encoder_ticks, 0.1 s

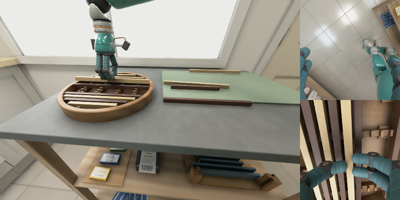R joints 88 56 -80 78 -81 79 90, 538 -227 55, -4 8 -100, -63 77 9, 6, tips 0 -13 130, 12 11 131, -12 11 131. L joints 61 101 -18 110 -64 115 -52, 321 403 312, 0 -1 -100, 0 -100 1, 126, tips 0 75 145, 12 -74 147, -12 -74 147. Torso joints 480. Base. Head -46 33. Camera 170 -64 196, 59 -61 -54, -72 -70 0
3047,2687,1135,2937,1130,2950,3069,6,0,-13,130,12,11,131,-12,11,131,2740,3195,1848,3300,1319,3351,1453,126,0,75,145,12,-74,147,-12,-74,147,480,0,0,2048,1526,2418

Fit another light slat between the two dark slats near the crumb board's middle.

3038,2681,1139,2920,1142,2950,3053,0,0,-7,126,12,7,129,-12,6,128,2739,3196,1848,3300,1319,3351,1452,126,0,75,145,12,-74,147,-12,-74,147,480,0,0,2048,1527,2418
